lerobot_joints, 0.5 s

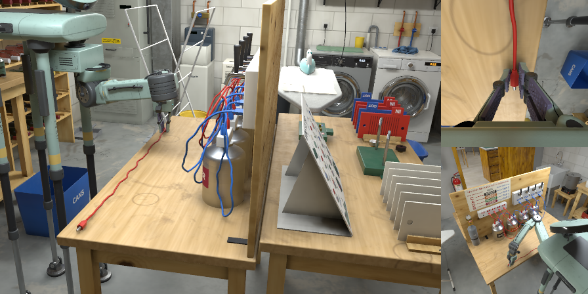R joints 28 102 -87 143 96 -75 24, 437 239 822, 0 14 -99, -100 -2 0, 15. Torso joints 614. Base. Camera 1012 -1553 1458, -16 92 -36, 98 18 3
{"j1.pos": 28.4, "j2.pos": 101.7, "j3.pos": -87.0, "j4.pos": 142.9, "j5.pos": 96.2, "j6.pos": -74.7, "j7.pos": 23.6, "grip.pos": 13, "t1.pos": 613.9, "forward.pos": 0.0, "left.pos": 0.0, "turn_left.pos": 0.0}

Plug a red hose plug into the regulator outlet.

{"j1.pos": 33.6, "j2.pos": 103.6, "j3.pos": -76.5, "j4.pos": 134.9, "j5.pos": 106.7, "j6.pos": -79.1, "j7.pos": 17.5, "grip.pos": 0, "t1.pos": 614.8, "forward.pos": 0.0, "left.pos": 0.0, "turn_left.pos": 0.0}
